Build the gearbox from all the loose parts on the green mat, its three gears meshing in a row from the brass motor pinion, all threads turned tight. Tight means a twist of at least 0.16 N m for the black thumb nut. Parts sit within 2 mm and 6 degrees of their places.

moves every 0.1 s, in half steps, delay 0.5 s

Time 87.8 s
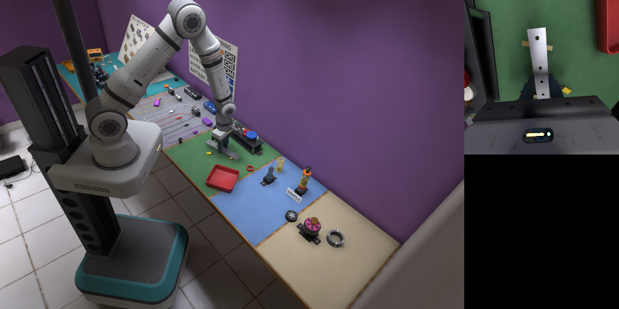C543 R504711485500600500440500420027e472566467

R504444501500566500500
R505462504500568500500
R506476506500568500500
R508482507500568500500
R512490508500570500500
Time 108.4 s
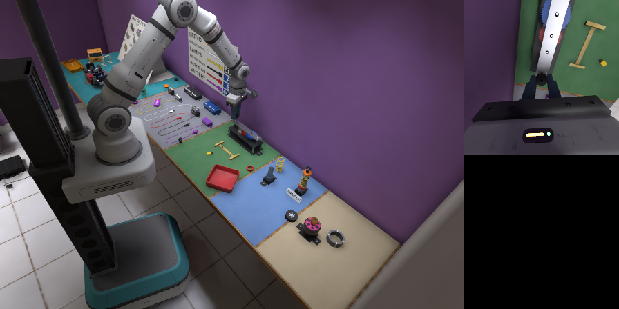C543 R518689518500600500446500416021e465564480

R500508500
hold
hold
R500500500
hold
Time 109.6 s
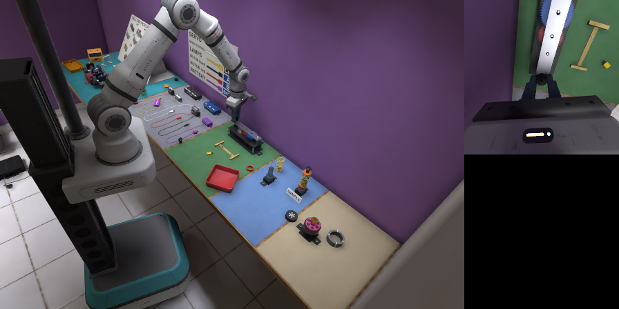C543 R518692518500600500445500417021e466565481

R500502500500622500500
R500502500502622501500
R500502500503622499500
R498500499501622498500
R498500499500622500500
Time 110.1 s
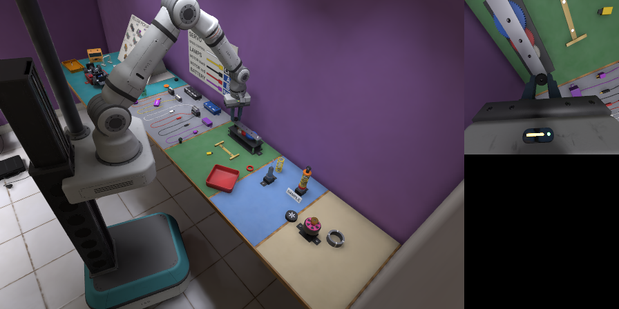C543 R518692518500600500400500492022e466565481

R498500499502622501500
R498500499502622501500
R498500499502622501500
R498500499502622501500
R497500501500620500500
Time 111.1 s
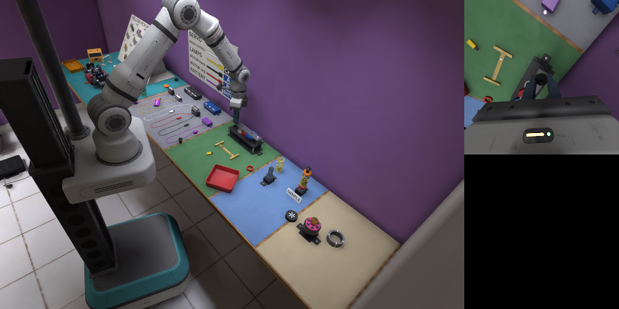C543 R518692518500600500543500590022e466565481

R500500500500390500500
R500500500500380500500
R499500502500378500500
R501500503500378500500
R502500501499378502500
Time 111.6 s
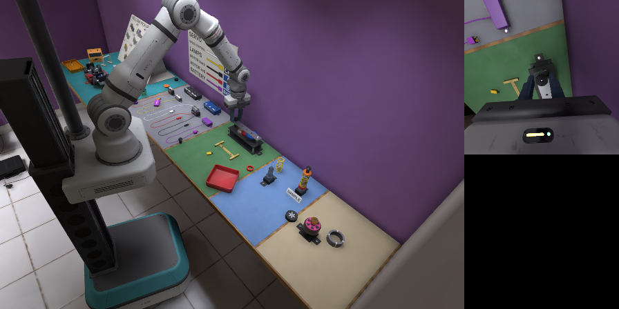C543 R518692518500600500579500562032e466565481

R500498500497380501500
R498498499498380499500
R497498501500378500500
R498500499500378500500
R500500500500380500500
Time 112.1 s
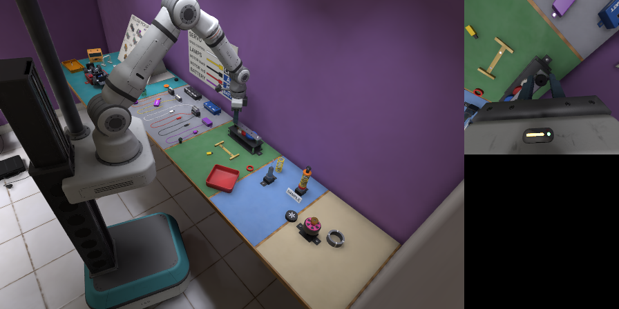C543 R518692518500600500486500599032e466565481

R499500502498380499500
R499500502498378499500
R500500500499378502500
R499500497499378502500
R499498497500380500500
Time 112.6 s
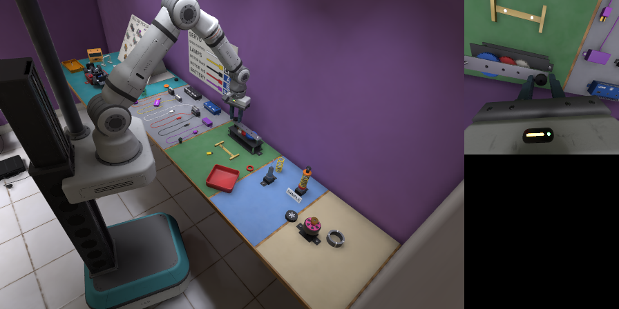C543 R518692518500600500407500537032e466565481

R498500499500394500487
R500500500500472500500
R500500500500558500500
R500498500500610500500
R499498502500620500500
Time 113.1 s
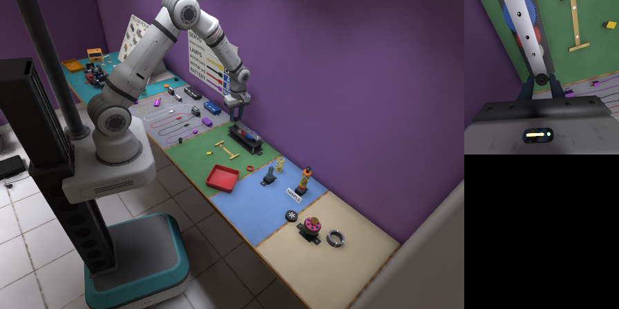C543 R518692518500600500421500438032e466565481

R500498500501622498500
R500498500501622498500
R500498500500622500500
R500498500500622500500
R500498500501620498500
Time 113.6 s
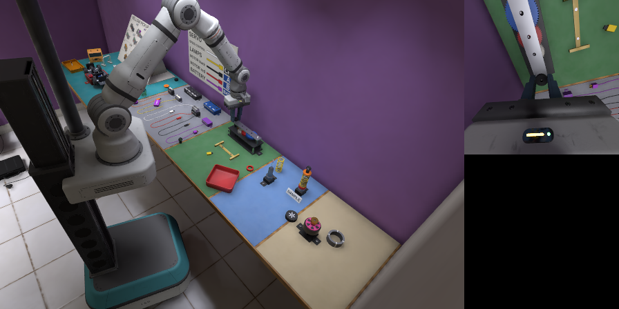C543 R518692518500600500404500472023e466565481

R498498499503620499500
R498498499503622499500
R498498499500622500500
R497498501500622500500
R498498499502620501500
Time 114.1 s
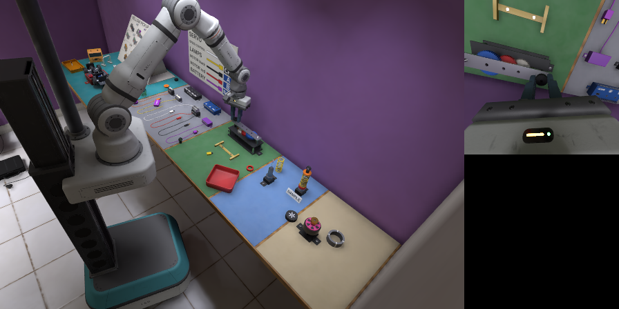C543 R518692518500600500428501569023e466566482

R497498501503620499500
R497498501502622501500
R497498501502622501500
R497498501502614501500
R497498501501574498500
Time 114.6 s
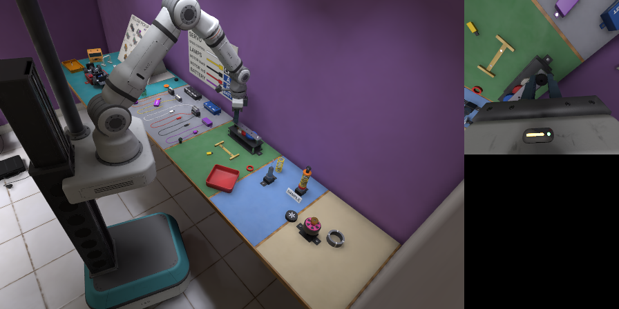C543 R518692518500600500524500597023e466565481

R497498501501532498500
hold
hold
R499498502500452500510
R499498502499406502508
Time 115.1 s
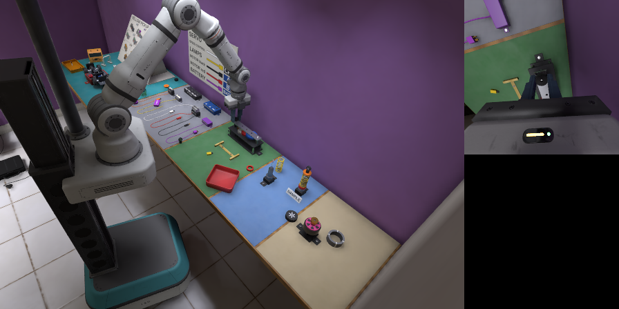C543 R518692518500600500592500539023e466565481

R499498502499380502500
R500500500500378500500
R500500500500378500500
R500498500500378500500
R501500503499378502500
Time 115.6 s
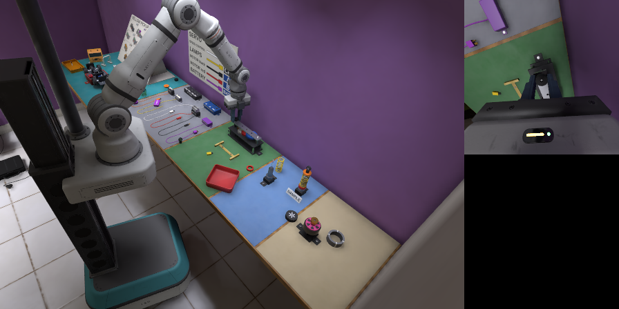C543 R518692518500600500579500561031e466565481

R500500500499378502500
R499500502498380499500
R498498499500380500500
R497500501500380500500
R500500500500378500500
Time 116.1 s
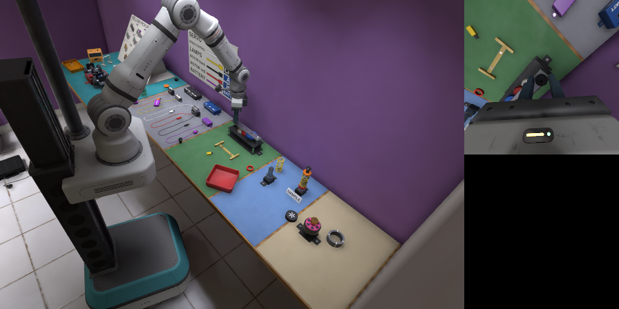C543 R518692518500600500486500599031e466565481

R500500500498378499500
R498498499498378499500
R498500499498380499500
R500500500499380502500
R500500500499378502500
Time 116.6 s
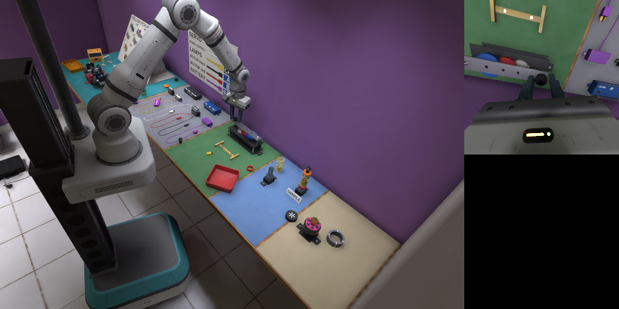C543 R518692519500600500404500527031e466565481

R500500500500394500488
R498498499500472500500
R500498500500558500500
R502498501500610500500
R500498500501620498500
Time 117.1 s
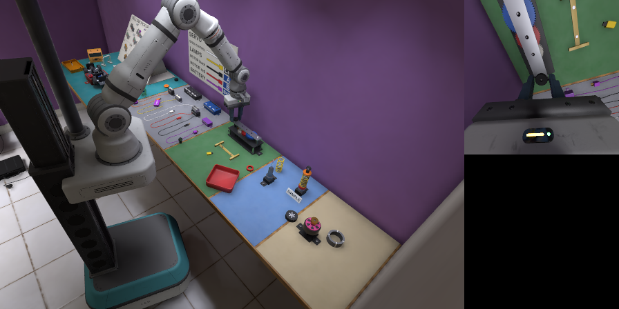C543 R518692519500600500421500438031e466565481

R500498500501622498500
R500498500500622500500
R500498500500622500500
R500498500500620500500
R498498499503620499500
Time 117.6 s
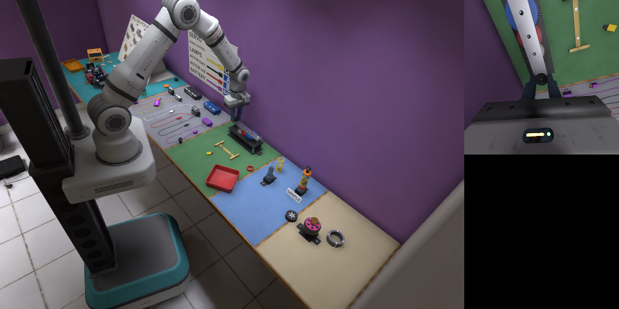C543 R518692519500600500404500472022e466565481

R498498499503622499500
R498498499502622501500
R498498499500622500500
R498498499500622500500
R497498501500622500500
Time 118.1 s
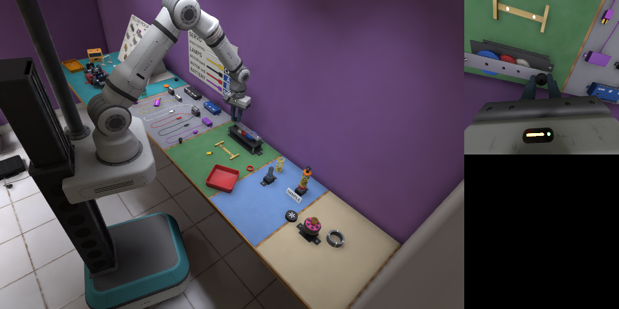C543 R518692518500600500427500569022e466565481

R497498501502620501500
R497498501503620499500
R497498501503622499500
R497498501500606500509
R497498501500528500500
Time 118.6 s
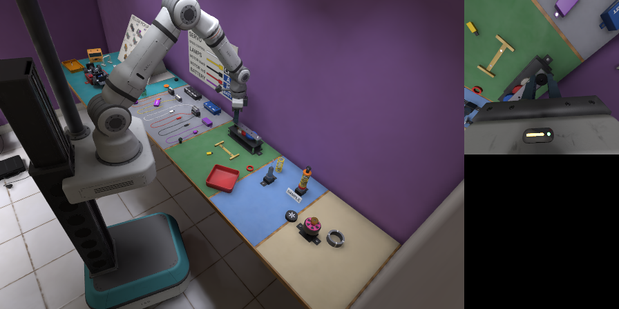C543 R518692518500600500524500597022e466565481

R499498502500442500500
R499498502500390500500
R502500501499380502500
R500500500499378502500
R499500502499378502500
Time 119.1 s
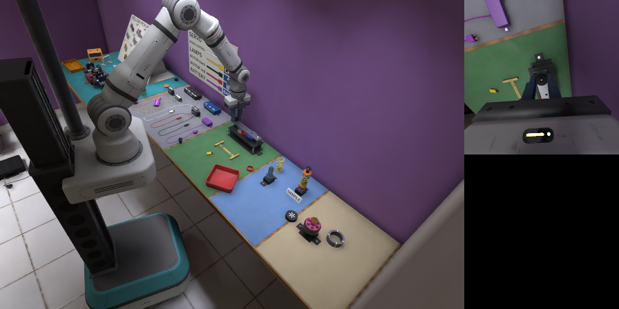C543 R518692518500600499587500549025e466565481

R497500501500378500500
R500500500500380500500
R500500500500380500500
R500498500500380500500
R497500501500378500500
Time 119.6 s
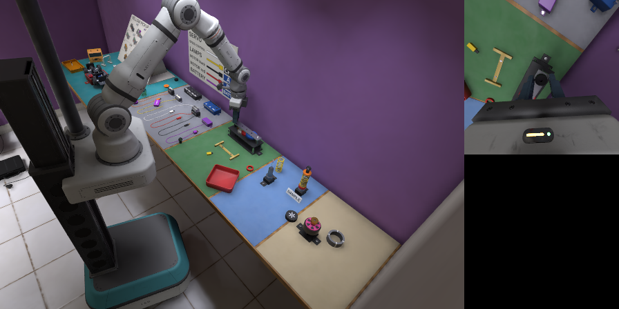C543 R518692518500600500507500600031e466565481

R497500501498378499500
R500500500498378499500
R500500500497380501500
R500498500499380502500
R498500499500378500500
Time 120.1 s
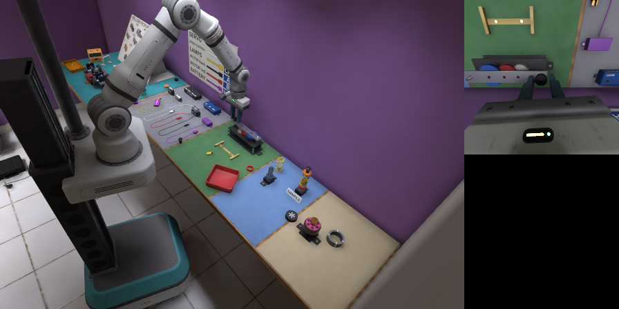C543 R518692518500600501417500556031e466565481

R498498499500378500500
R499500497500386500500
R500500500500426500500
R500500500500470500500
hold
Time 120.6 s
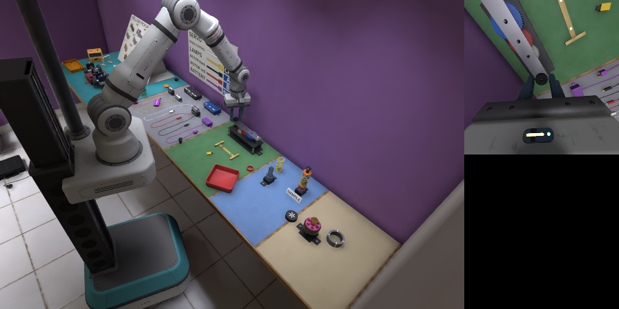C543 R518692519500600500410500456031e466565481

R500498500500500500500
hold
hold
R500500500500546500488
R500500500500592500500
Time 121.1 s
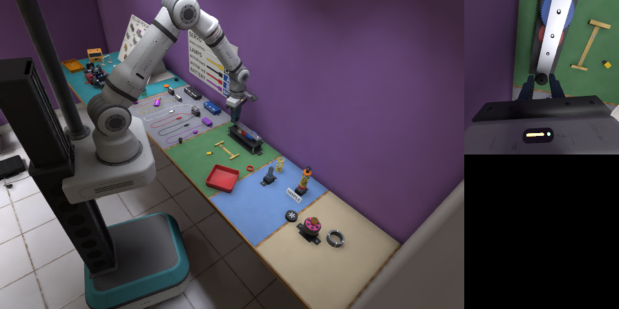C543 R518692518500600500446500416031e466565481

R500500500500620500500
R500500500500622500500
R500500500500622500500
R500500500501620498500
R500500500501620498500
R500500500500620500500
R498500499502622501500
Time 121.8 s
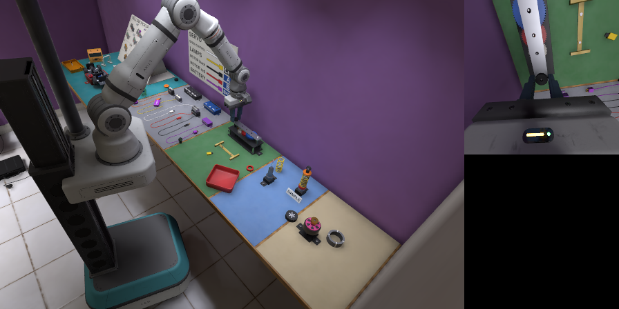C543 R518692519500600500407500462022e466565481

R498500499502622501500
R498500499500622500500
R498500499500622500500
R498500499500620500500
R496500501503620499500
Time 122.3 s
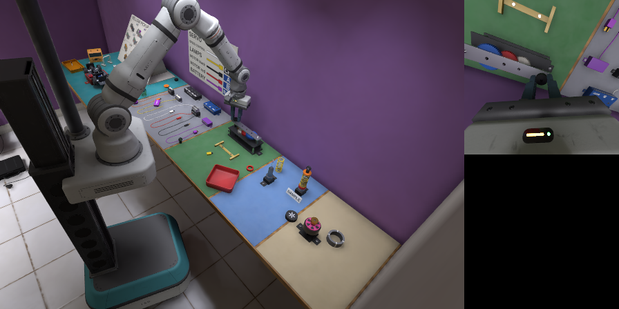C543 R518692518500600500421500561022e466565481

R496500501503622499500
R496500501502622501500
R496500501502622501500
R497500501502606501509
R497500503500528500500
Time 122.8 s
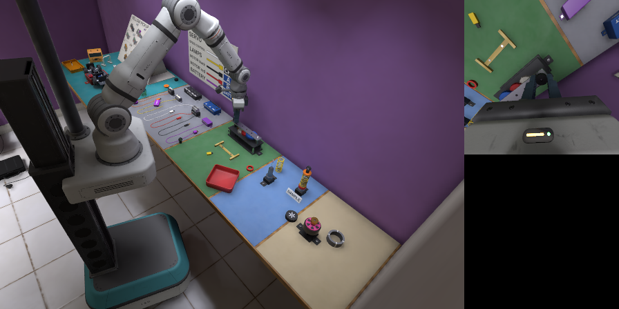C543 R518692518500600500513500599022e466565481

R499498504500442500500
R499498502500390500500
R500498500500380500500
R500500500499378502500
R502500501499378502500
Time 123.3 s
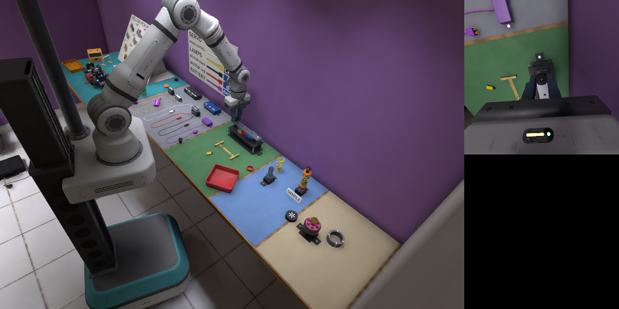C543 R518692518500600500589500545027e466565481

R500500500500378500500
R500500500500380500500
R497500501498380499500
R499500502498378499500
R500500500500378500500
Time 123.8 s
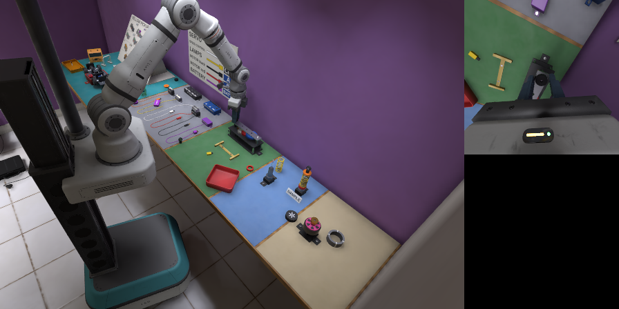C543 R518692518500600500507500600031e466565481

R500498500499378502500
R500500500499380502500
R497500501498380499500
R498500499500380500500
R498498499500378500500
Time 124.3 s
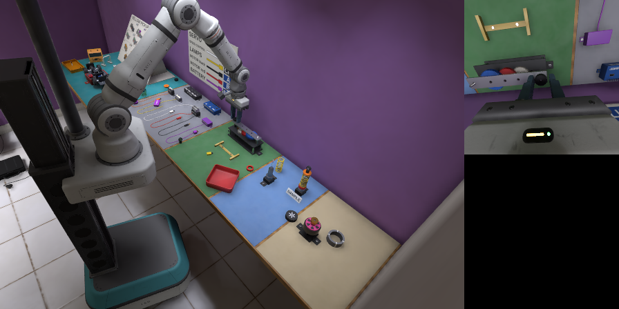C543 R518692519501600500423501564031e466565481

R501500498500378500500
R498500499498394499488
R500498500500472500500
R500498500500558500500
R502498501500610500500
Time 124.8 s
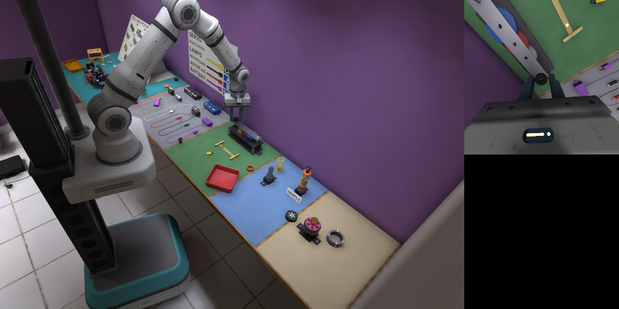C543 R518692519500600500406500466031e466565481

R500498500501622498500
R500498500501622498500
R500498500500620500500
R501498498502620501500
R501498498502622501500
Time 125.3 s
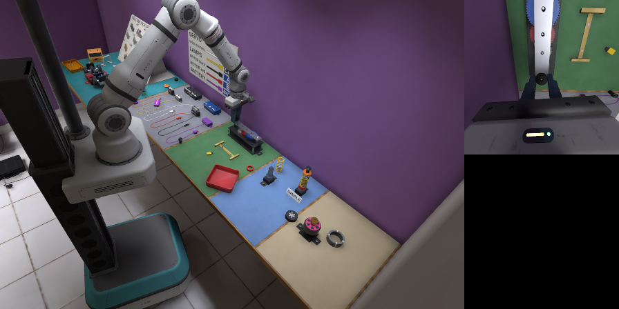C543 R518692519500600500418500443023e466565482

R498498499500622500500
R498498499500622500500
R498498499500622500500
R498498499500622500500
R496498499501620498500
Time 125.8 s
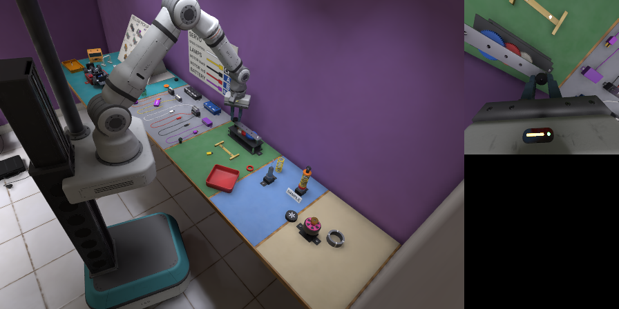C543 R518692519500600500410500543023e466565481

R496498501501620498500
R496498501502620501500
R496498501502622501500
R496498501502622501500
R495498503503614499500
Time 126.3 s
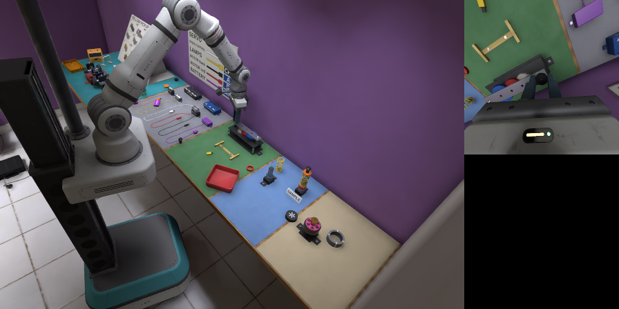C543 R519692518500600500493500600023e466565481

R497498503503574499500
R497498503502532501500
hold
hold
R500500500500500500500
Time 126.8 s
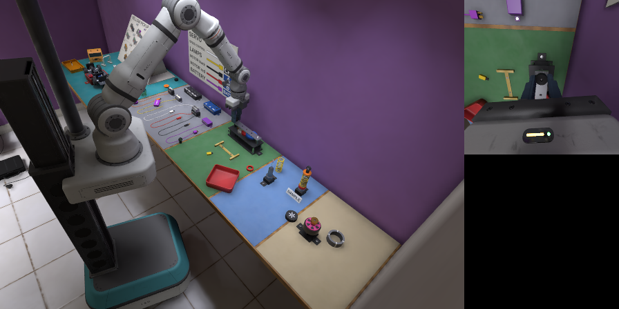C543 R518692518500600499582500557023e466565481

hold
hold
hold
R499498502500452500510
R499498504500404500508
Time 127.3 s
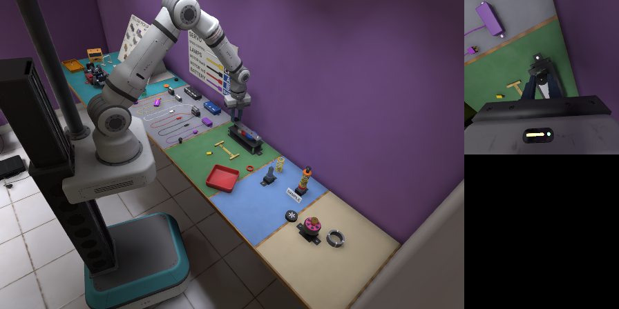C543 R518692518500600500594500535023e466565481

R499498504500380500500
R499500502500378500500
R500500500499378502500
R500500500497378501500
R499498502498380499500
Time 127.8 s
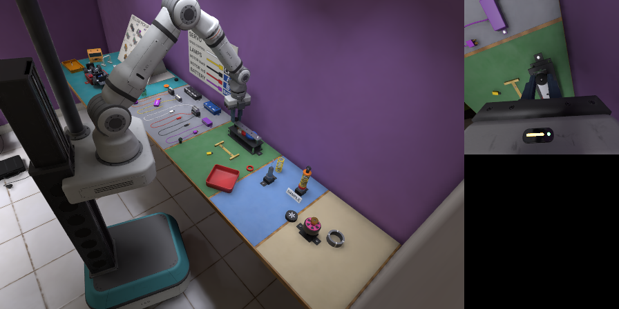C543 R518692518500600500579500562030e466565481

R499500502500380500500
R500500500500380500500
R500500500499378502500
R498498499500378500500
R498498499500378500500
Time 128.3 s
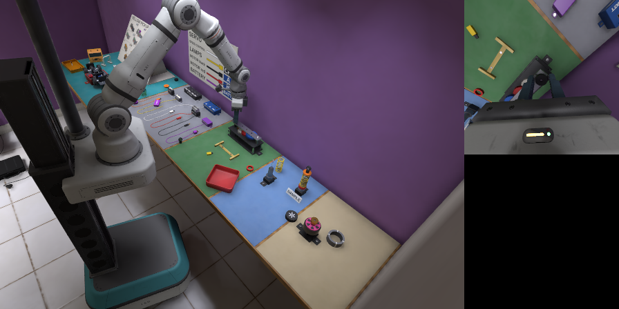C543 R518692518500600500486500599031e466565481

R498500499498380499500
R499500502498380499500
R499500502500380500500
R500498500499378502500
R499500497498378499500
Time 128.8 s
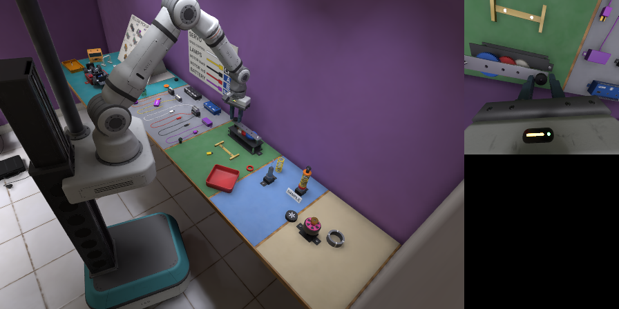C543 R518692518500600501407500537031e466565481

R498500499498394499488
R498500499500472500500
R500498500502558501500
R502500501500610500500
R502500501500620500500
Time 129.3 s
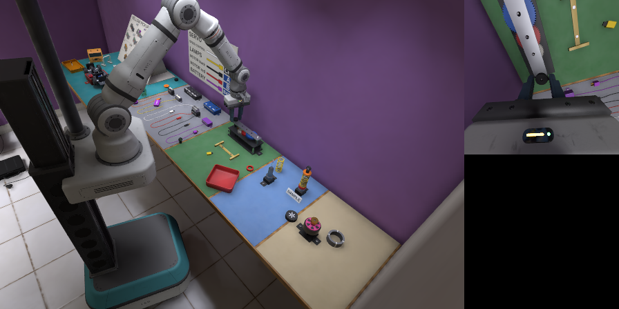C543 R518692519500600500421500438031e466565481

R500500500500622500500
R500500500501622498500
R500500500501622498500
R500500500500620500500
R498500499502620501500
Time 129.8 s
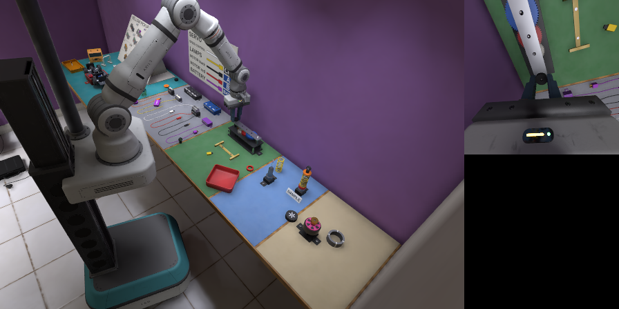C543 R518692519500600500404500472022e466565482

R498500499502622501500
R498500499501622498500
R498500499500622500500
R496500499502620501500
R496500501502622501500
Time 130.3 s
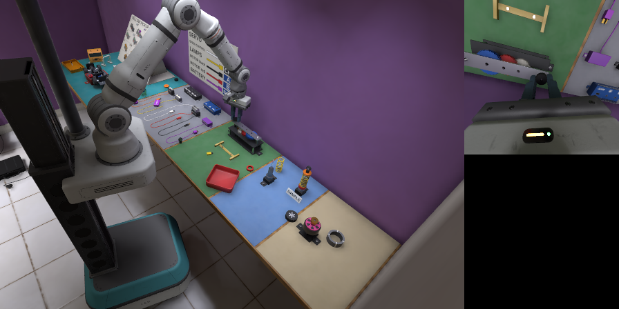C543 R518692518500600500427500569022e466566482

R496500501502622501500
R496500501502622501500
R496500501503620499500
R495500503501606498509
R497500503500528500500
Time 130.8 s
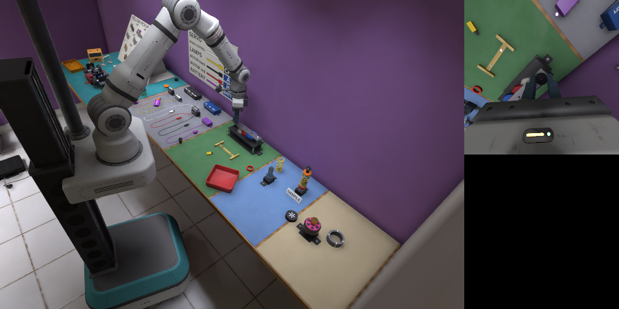C543 R518692518500600500524500597022e466565481

R499500504499442502500
R502498501499390502500
R500498500500380500500
R500498500500380500500
R500500500500378500500
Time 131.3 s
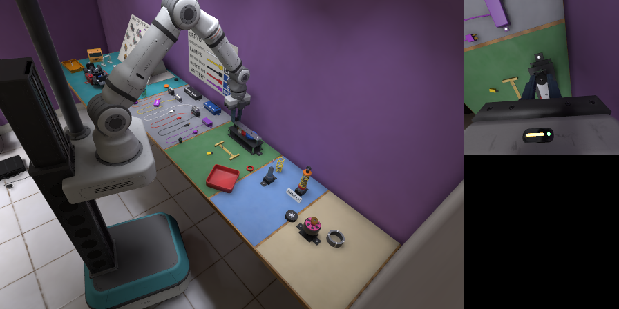C543 R518692518501600499587500549031e466565481

R502500501499378502500
R499500502499378502500
R497500501500380500500
R498500499500380500500
R498500499498378499500
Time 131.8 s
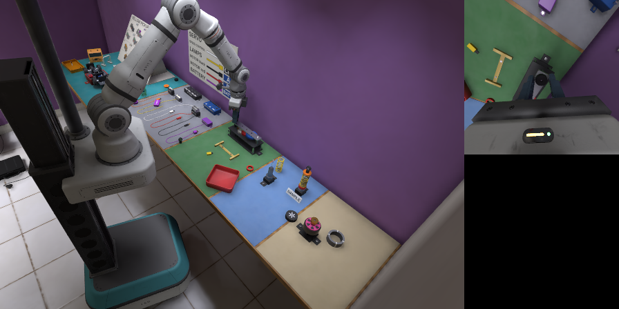C543 R518692518501600500507500600031e466565481

R500498500498378499500
R499500502500378500500
R500498500499380502500
R500500500499380502500
R498500499498380499500
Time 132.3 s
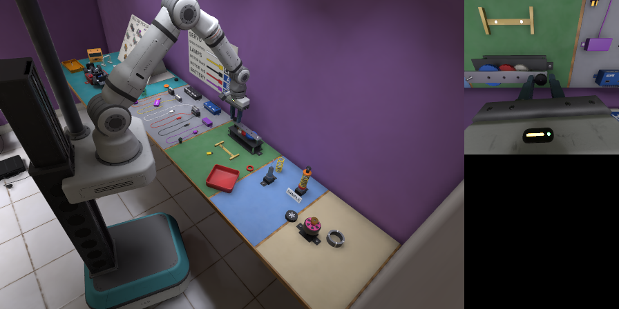C543 R518692518500600500417500556031e466565481

R498500499500378500500
R498498499500386500500
R500500500500426500500
R500500500500468500500
hold
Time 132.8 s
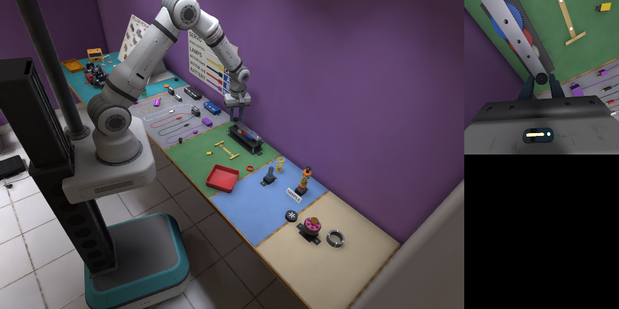C543 R518692519500600500410500456031e466565481

hold
hold
R500500500500548500484
R500500500500594500500
R500500500500620500500
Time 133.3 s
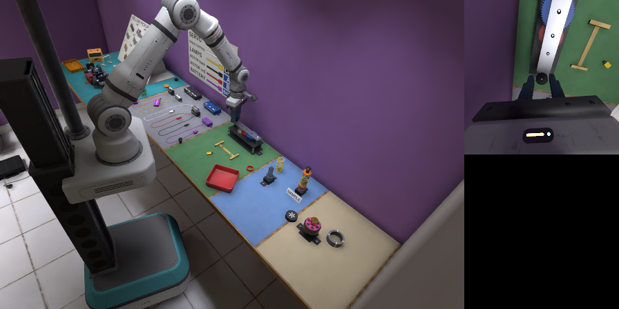C543 R518692519500600500446500416031e466565481

R500498500501620498500
R500498500501620498500
R500498500500622500500
R500498500500622500500
R498498499501622498500
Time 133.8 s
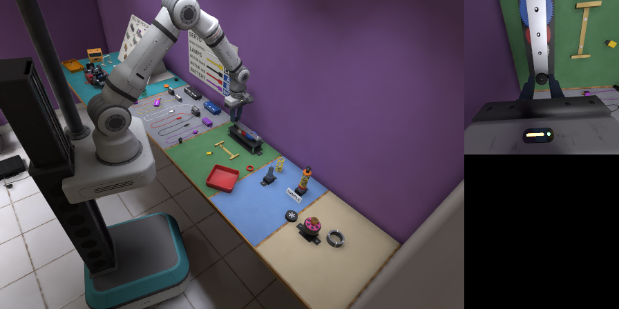C543 R518692519500600500412500453022e466565481

R498498499501620498500
R498498499501620498500
R498498499502622501500
R498498499502622501500
R496498499503622499500
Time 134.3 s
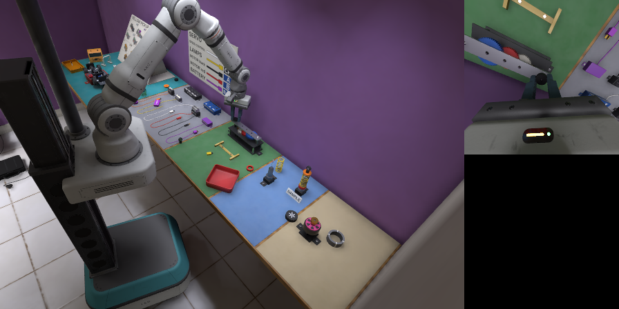C543 R518692519500600500415500553021e466566482

R496498501501620498500
R496498501500620500500
R496498501502622501500
R497498501502622501500
R495498503503606499510
